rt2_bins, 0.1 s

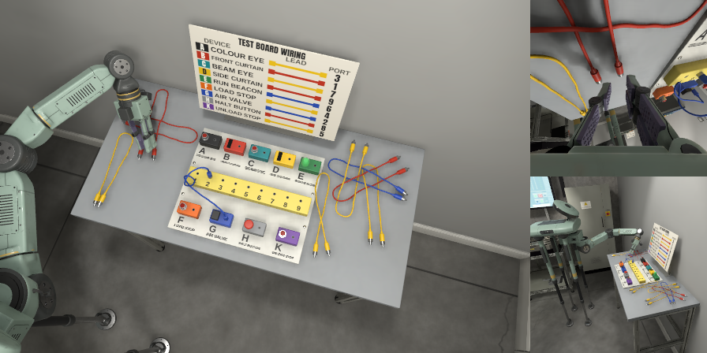R 737 3 917, -49 -37 -79, 22 -93 30, 24. Base. Camera 439 -551 2020, 31 15 -94, 43 -90 -1

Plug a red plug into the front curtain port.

0 129 127 126 128 127 133 204 128 128 128
